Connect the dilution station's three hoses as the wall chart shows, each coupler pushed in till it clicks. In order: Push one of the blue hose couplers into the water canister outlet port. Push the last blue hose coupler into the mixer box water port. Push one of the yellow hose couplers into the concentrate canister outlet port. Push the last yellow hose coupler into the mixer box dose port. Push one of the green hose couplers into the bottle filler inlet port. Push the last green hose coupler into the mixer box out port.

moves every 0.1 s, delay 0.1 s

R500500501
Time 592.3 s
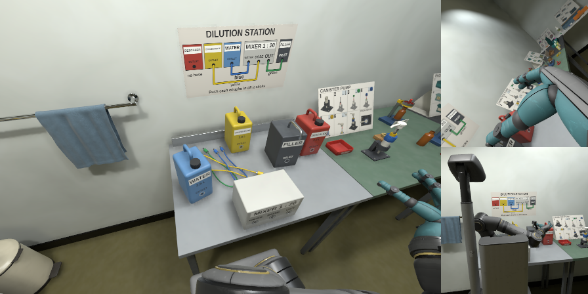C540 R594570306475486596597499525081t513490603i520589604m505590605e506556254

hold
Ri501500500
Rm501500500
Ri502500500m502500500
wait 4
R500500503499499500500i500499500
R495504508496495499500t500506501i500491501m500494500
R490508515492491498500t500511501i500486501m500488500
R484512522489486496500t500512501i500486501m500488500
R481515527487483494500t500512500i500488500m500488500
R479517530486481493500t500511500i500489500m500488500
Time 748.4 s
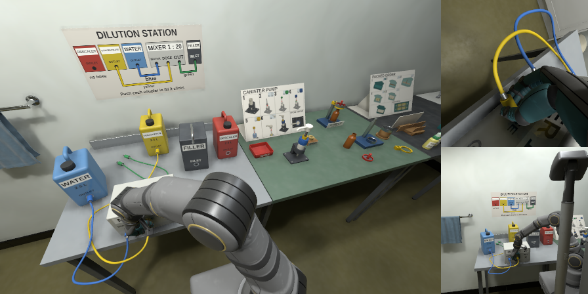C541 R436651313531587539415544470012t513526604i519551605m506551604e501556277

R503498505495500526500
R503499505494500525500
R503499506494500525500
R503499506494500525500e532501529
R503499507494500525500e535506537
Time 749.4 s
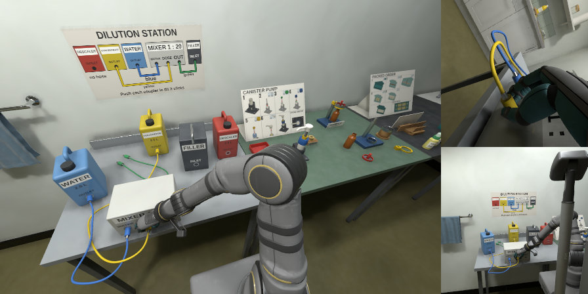C541 R437651313472593525408481467012t512527604i519551605m506551605e524555294

hold
hold
hold
R500499502
R501499500
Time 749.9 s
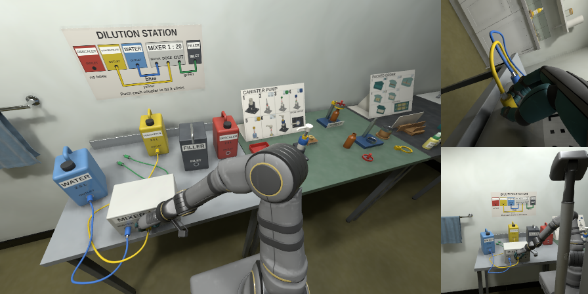C541 R437651314469592525408478467012t512527604i519551605m506551605e525556295

R501499499
R501499499
R501498499
Rt498517494
hold
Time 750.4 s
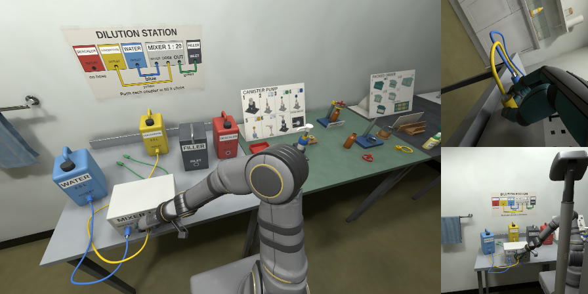C541 R437651313469592525408478467012t511527604i519551605m506551605e525555294

hold
Rt499509497i500494498m500496498
R501499500t500501500i500501500m500500501
Rt500499500m500501500
Rt500499500i499502500m500502500
Rt500498500i500502500m500502500
Rt500498500i500503500m500503500
Rt500493500i500507500m500507500
Rt501494500i500506500
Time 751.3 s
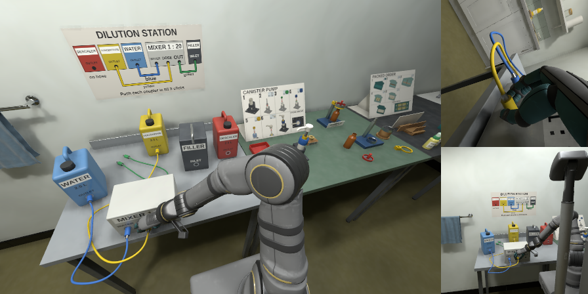C541 R437651313469592525408478467020t511523604i519555605m506555605e525555294

Ri501505500
hold
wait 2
R503492497
R508479492m500501500
R511463489502500500500
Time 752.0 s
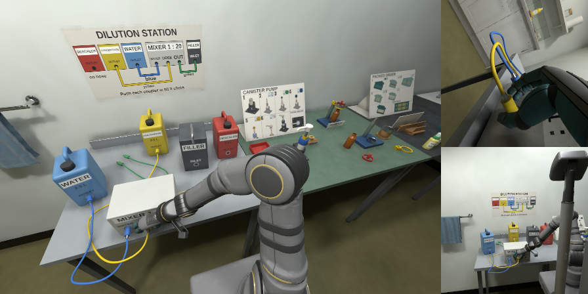C541 R437650313469592525408478467031t512518604i520561605m506561605e525555293

R512449488505499498500
R509442494507498497500
R507439502508497496500
R505448508507498496500
R503466508505498497500
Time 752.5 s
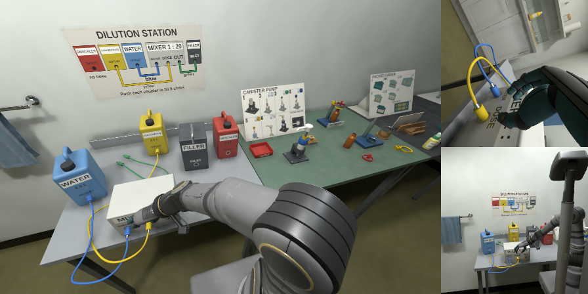C541 R440632310470590530408481465031t512518604i520561605m506561605e522548262

R502483505
hold
hold
hold
hold
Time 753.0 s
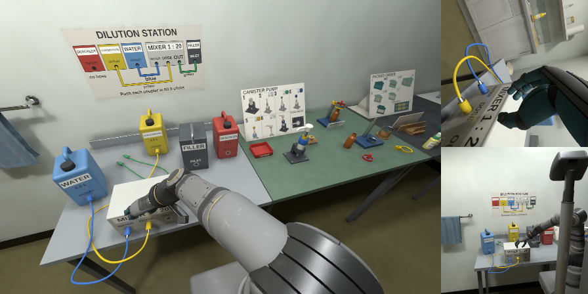C541 R441623312472590534409485462031t512518604i520561605m506561605e521549254

R497492520503499500500t500505500i500495500m500495500
R493487540506498499500
R490486557508497499500i500495500m500495500
R489489566508497499500t500504500i500495500m500495500
R488493569509497499500t500503500i500495500m500495500
R488498571509497500500t500503500i500495500m500495500
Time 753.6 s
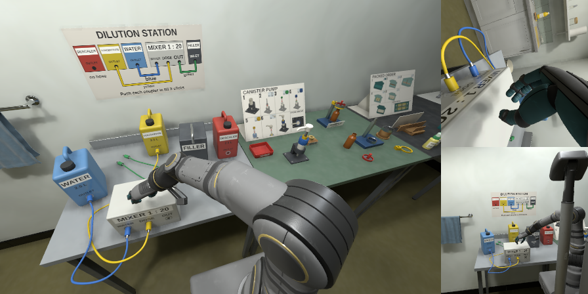C541 R438619326472588539410489458020t513523604i520555605m506556605e525548270

R488504571509497500500t500503500i500494500m500495500
R488510570509497499500t500504500i500494500m500495500
R489519567509497499500t500504500i500494500m500495500
R489528563509497499500t500504500i500494500m500494500
R491538557510497499500t500504500i500495500m500494500
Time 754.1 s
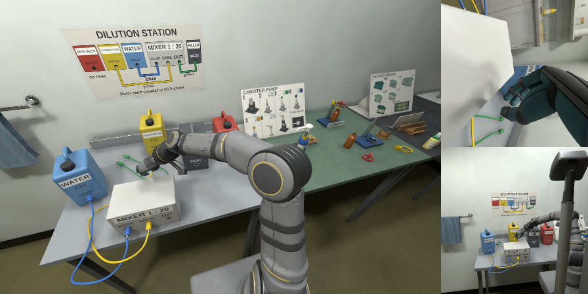C541 R433621353471583547412495454007t513528604i520547606m506548605e526557297

R492546551510497499500t500504500
R494549543510497499500t500504500
R495549536509497499500t500504500
R496543528508498499500t500505500
R497537521506498500500t500502499i499498499m499498499
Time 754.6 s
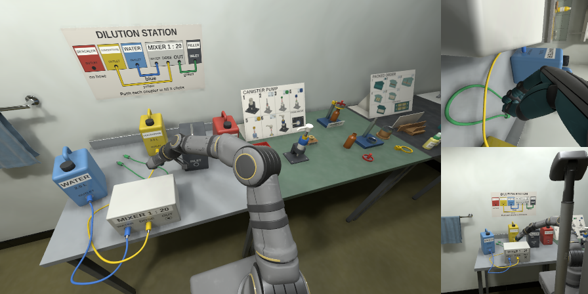C541 R430637374470577556414502450000t513533605i520542606m506542606e521572313

R498533512504499500500t501508497i498495498m499495498
R499532507t501508496
R500530502t500504499i500498499m500498499
R500528501t500503499
R501525500
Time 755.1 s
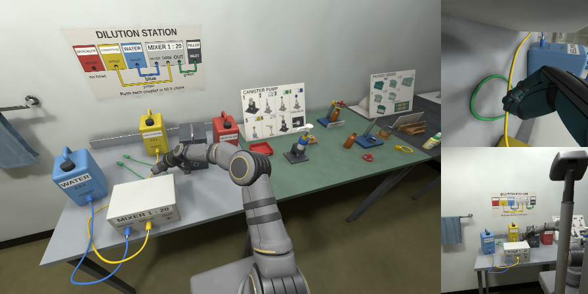C541 R429651379469574559414505449000t513535604i520541605m505541605e519582320

R502521500
R510513500500498500500
R520507500499497500500
R532502499498496500500
R541500498498495500500e531494500
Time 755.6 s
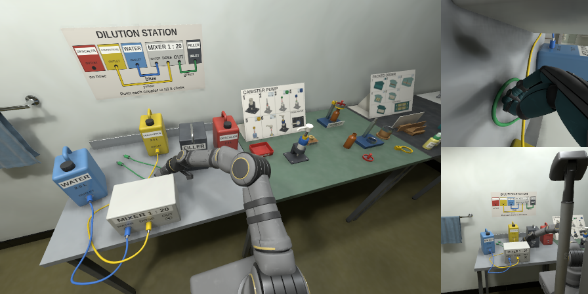C541 R432659379468574559415506447000t513535604i520541605m505541605e521586322

R548500497497494500500m500497499e535493498
R550500496497493501500t501510496i498493497m499494497e537494497
R551500495497493501500t502517493i496490496m499490495
R551500493497493501500t502519492i496489496
R551500491497493500500m500491495
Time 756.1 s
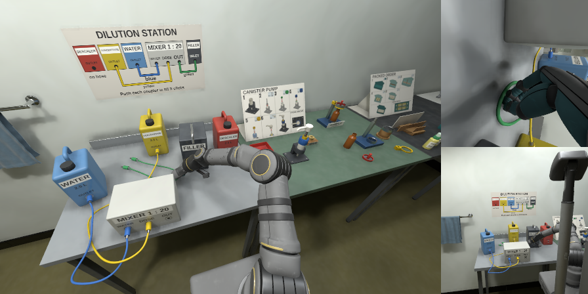C541 R449659378463576554419503441000t512536604i520540605m504539605e535584322

R550499489497492500500
R549499487497491499500i500489495
R549500485497490499500
R548500484496488498500
R548500483496486497500i497493497
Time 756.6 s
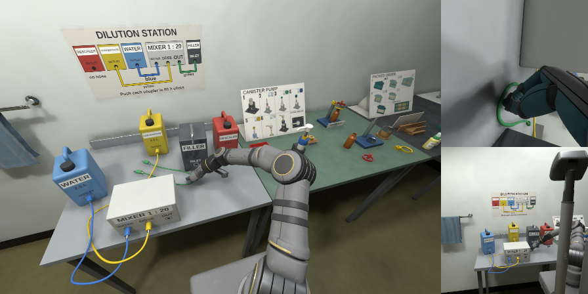C541 R468659373458578547426501432000t511537603i519537604m504538604e548582318

R547499482495484497500m500492495
R548499482496483496500
R548499483495483496500
R548500483496483496500t502516492
R548500484495484496500m498491495
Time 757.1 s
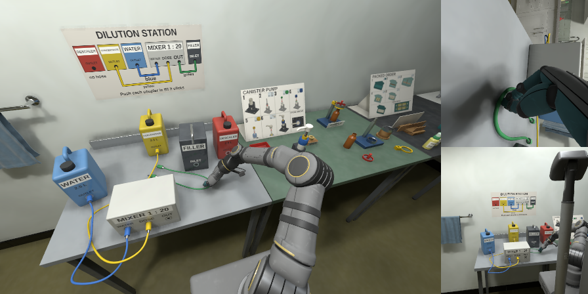C541 R487659366453581534442500419000t513538603i520537604m506538605e555580314

R548500485495484496500
R548500486495485496500e512504495
R548500486496486496500e518508494
R548500486496488496500e523511492
R548500486496491496500e526512489
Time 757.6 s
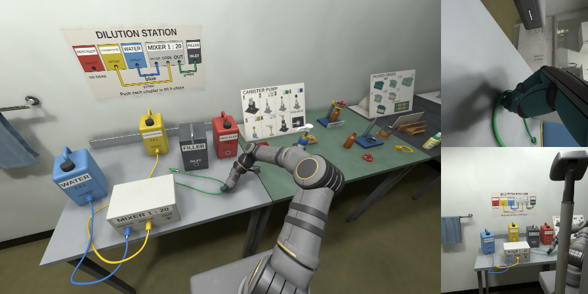C541 R505659359451585519460497408000t513538603i520537604m506538605e560581311

R548500486496492496500e525511488
R548500486497493496500e524510487
R548500487497493496500e522509487
R548500487497493496500e521511487
R548500487496494496500e517509489
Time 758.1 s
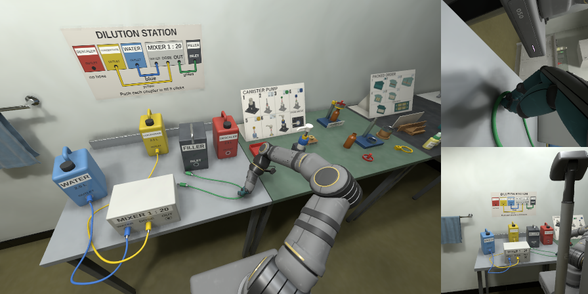C541 R524659353454588510470495405000t513538603i520537604m506538605e570585307

R547500487496494496500
R543500488497494496500
R537498490498495497500
R524484494498496498500
R510470498
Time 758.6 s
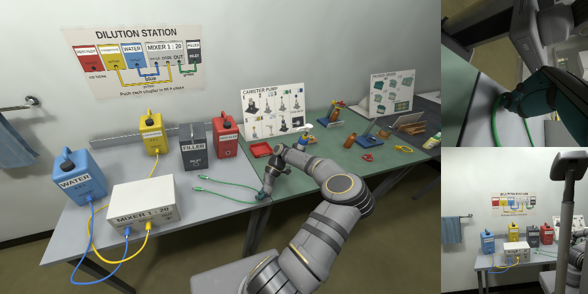C541 R542659348457590503478492403000t513538603i520537604m506538605e575587302

R491461503499498498500
R476460506499497498500
R466463509499497497500
R465469509499497497500t500503499i499502501m499500499
R474479507t499499500i500504501m499502500
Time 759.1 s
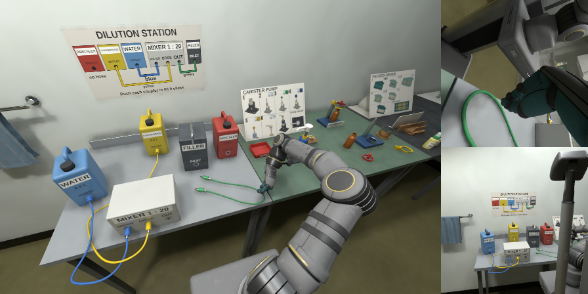C541 R540646349460592500481492402000t513538603i520537604m506538605e572581302

R485488504t499497500i500504501m499503500
Rt500499500
Rt500500499i501501500
hold
R500500500
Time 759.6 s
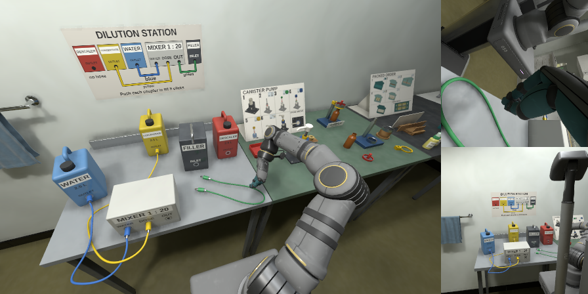C541 R533641351462592499483491402000t512537603i520539604m504541605e568579304

Ri501503501
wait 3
R500500500
hold
Rt500499500m499501501
hold
hold
R486500502t500498500i502504501m500501500
R471500504500499500500t500490501i502511502m500509501
R454500507t500482501i503519502m500517501
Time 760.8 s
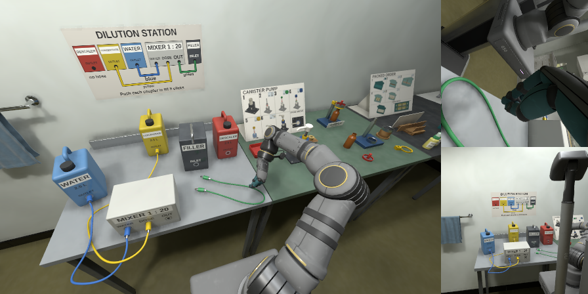C541 R533641351462592499483491402000t512536602i521540605m503542606e568579304

R444500509t500482501i501520501m501519500
R438500510m501513500
R435500510i499508499
R434500510t501498501i499503499m501501500
R435500510500499500500i499501499
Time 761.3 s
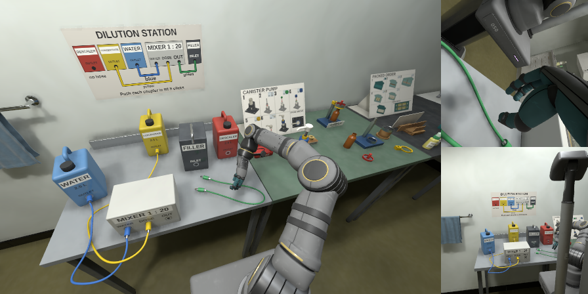C541 R512641354462592498484491402032t512517603i522561606m504562606e560580311

R439503509
R445506508t501501500i499500499m501499499
R455509506i499500500
R465511505
R478509504
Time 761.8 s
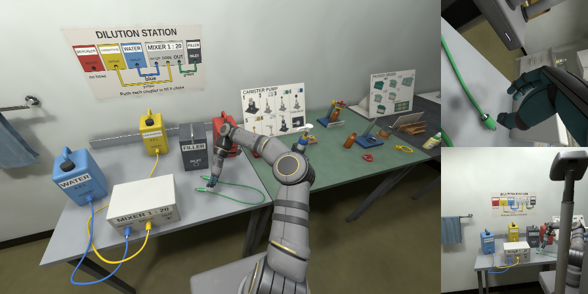C541 R489643357462593497485491402032t513517604i521561605m506561605e547585320

R489505502
hold
hold
hold
hold
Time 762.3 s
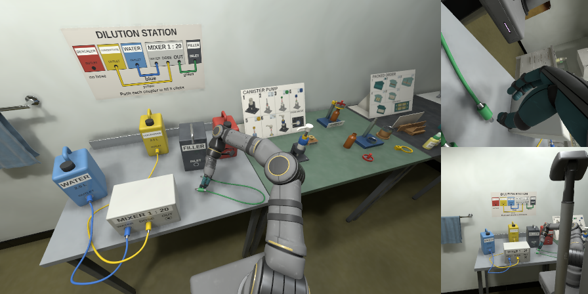C541 R483645358462592498485491402032t513517604i520562605m506561605e544587322

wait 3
R501499500
hold
hold
R498509501
R495519502500501500500
R494527502
R493529502500502501500
R494527502
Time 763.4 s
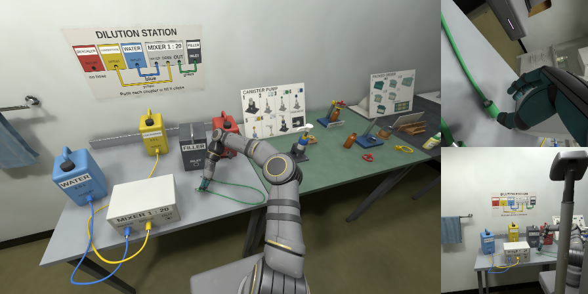C541 R482651359462592498484491402032t513517604i520562605m506561605e543589323

R495524501
R496518501
R497514500
hold
R500505500
